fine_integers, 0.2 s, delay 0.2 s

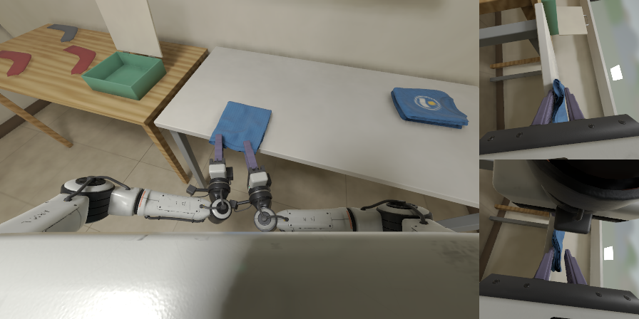R 488 -27 794, 98 19 0, 0 0 100, 27. L 518 75 795, 100 6 0, 0 0 100, 27. Base. Head 0 58. Camera 139 0 1268, 53 0 -85, 0 -100 0
48806,-2652,79371,11196,13466,13452,2736,51771,7511,79451,11829,12564,12583,2726,0,0,0,-2,10109

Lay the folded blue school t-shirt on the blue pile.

48610,-3118,79387,11198,13479,13453,2735,51972,8250,79437,11830,12566,12583,2725,9,0,0,-5,10107
